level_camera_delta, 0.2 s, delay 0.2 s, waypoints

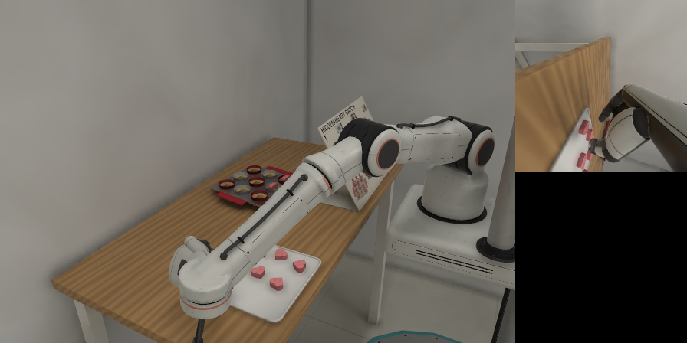R -121 632 789, 41 59 69, -86 -1 51, 26, tips 22 33 177, 22 100 178, 9 61 104, -14 57 93, -31 57 82. Base. Camera 1558, -2 42 91, 100 4 0

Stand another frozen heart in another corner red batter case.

R500499501502499498501t499499500i500499500m500501501r500500500l501499502
